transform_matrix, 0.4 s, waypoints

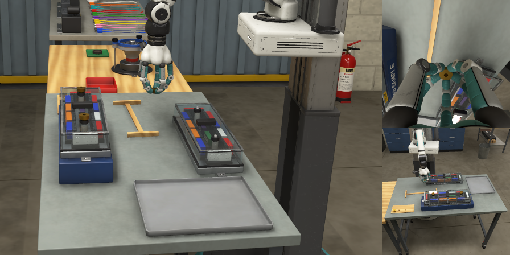R 461 93 972, 1 -1 -100, -86 51 -1, 22, tips 0 -19 146, 17 -6 145, 10 15 146, -11 16 146, -18 -6 146. Base. Camera 567 2098 1583, -11 -93 -35, -99 10 5
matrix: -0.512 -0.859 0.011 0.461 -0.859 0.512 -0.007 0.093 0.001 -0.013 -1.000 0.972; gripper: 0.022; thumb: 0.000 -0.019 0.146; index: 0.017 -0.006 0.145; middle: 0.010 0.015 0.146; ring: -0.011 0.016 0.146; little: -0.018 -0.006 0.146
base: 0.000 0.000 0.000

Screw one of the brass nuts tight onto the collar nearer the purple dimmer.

matrix: -0.024 -1.000 0.001 0.359 -1.000 0.024 -0.002 0.146 0.002 -0.001 -1.000 0.968; gripper: 0.007; thumb: 0.000 -0.009 0.141; index: 0.006 -0.001 0.139; middle: 0.003 0.003 0.139; ring: -0.004 0.004 0.139; little: -0.006 -0.002 0.139
